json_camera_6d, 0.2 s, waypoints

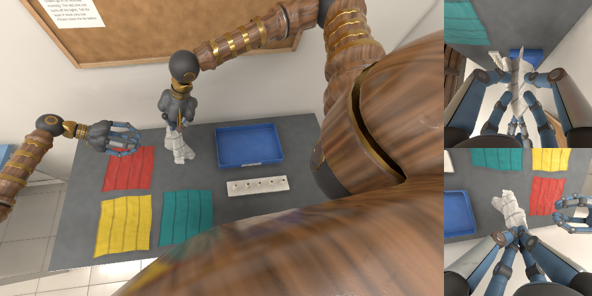R -183 -91 752, -29 44 85, -74 -66 9, 1, tips 0 -9 182, 10 -1 184, -2 12 184, -11 2 184. L -379 -24 846, 79 19 59, -50 -35 79, 40, tips 0 30 179, 30 0 179, 0 -30 178, -29 0 178. Base. Head -28 64. Camera 1861, 0 -43 -90
{"right": {"position": [-0.183, -0.091, 0.752], "rotation": [-0.599, 0.606, -0.523, -0.745, -0.662, 0.086], "gripper": 0.001, "thumb": [0.000, -0.009, 0.182], "index": [0.010, -0.001, 0.184], "middle": [-0.002, 0.012, 0.184], "ring": [-0.011, 0.002, 0.184]}, "left": {"position": [-0.379, -0.024, 0.846], "rotation": [-0.358, 0.917, 0.177, -0.504, -0.349, 0.790], "gripper": 0.040, "thumb": [0.000, 0.030, 0.179], "index": [0.030, 0.000, 0.179], "middle": [0.000, -0.030, 0.178], "ring": [-0.029, 0.000, 0.178]}, "base": [0.000, 0.000, 0.000], "head": [-0.480, 1.119]}

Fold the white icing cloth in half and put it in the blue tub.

{"right": {"position": [-0.181, -0.092, 0.749], "rotation": [-0.629, 0.647, -0.430, -0.763, -0.622, 0.179], "gripper": 0.000, "thumb": [0.000, 0.019, 0.165], "index": [-0.031, 0.000, 0.157], "middle": [0.000, -0.029, 0.157], "ring": [0.031, 0.000, 0.158]}, "left": {"position": [-0.369, -0.003, 0.893], "rotation": [-0.260, 0.934, 0.246, -0.402, -0.336, 0.852], "gripper": 0.040, "thumb": [0.000, 0.029, 0.178], "index": [0.031, 0.000, 0.179], "middle": [0.000, -0.030, 0.178], "ring": [-0.029, 0.000, 0.178]}, "base": [0.000, 0.000, 0.000], "head": [-0.480, 1.119]}
